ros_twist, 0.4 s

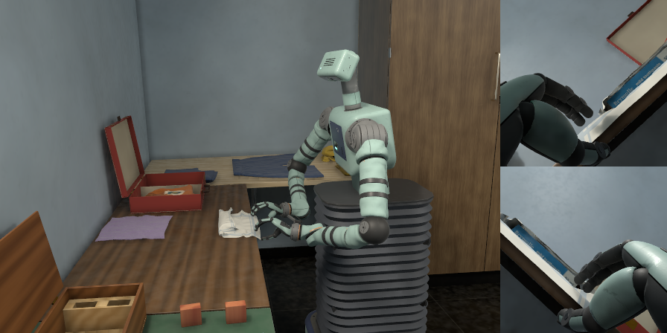R 432 -60 -5, 84 20 -51, 49 12 86, 31, tips 13 17 104, 18 61 105, 3 61 105. L 429 120 0, 85 -18 -50, -49 11 -87, 31, tips 13 -17 105, 17 -62 106, 4 -61 105. Base. Camera 536 1691 625, -5 -97 -23, -100 6 -3

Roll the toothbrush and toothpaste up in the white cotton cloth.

right_twist: {linear: {x: 0.031, y: 0.000, z: 0.002}, angular: {x: 0.00, y: 0.00, z: 0.00}}
right_gripper: {position: 0.031}
right_thumb: {thumb_x: 0.000, thumb_y: 0.000, thumb_z: 0.000}
right_index: {index_x: 0.000, index_y: 0.000, index_z: 0.000}
right_middle: {middle_x: 0.000, middle_y: 0.000, middle_z: 0.000}
left_twist: {linear: {x: 0.030, y: 0.000, z: 0.002}, angular: {x: 0.00, y: 0.00, z: -0.02}}
left_gripper: {position: 0.032}
left_thumb: {thumb_x: 0.000, thumb_y: 0.000, thumb_z: 0.000}
left_index: {index_x: 0.000, index_y: 0.000, index_z: 0.000}
left_middle: {middle_x: 0.000, middle_y: 0.000, middle_z: 0.000}
cmd_vel: {linear: {x: 0.000, y: 0.000}, angular: {z: 0.000}}
